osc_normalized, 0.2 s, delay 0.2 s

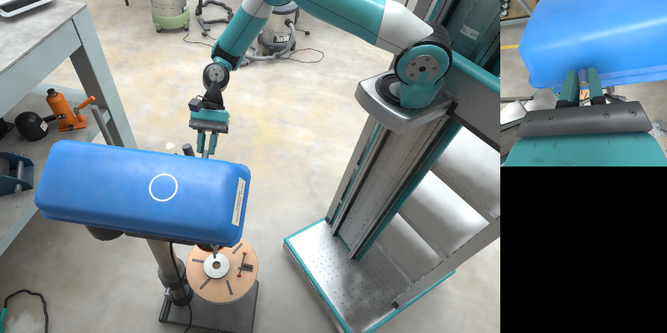R 691 -273 1028, 49 63 -61, 79 -62 0, 18. Camera 888 263 1669, -33 -53 -78, -87 49 3

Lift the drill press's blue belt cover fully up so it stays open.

[0.140, 0.174, 0.192, -0.031, 0.015, -0.005, 1.00]
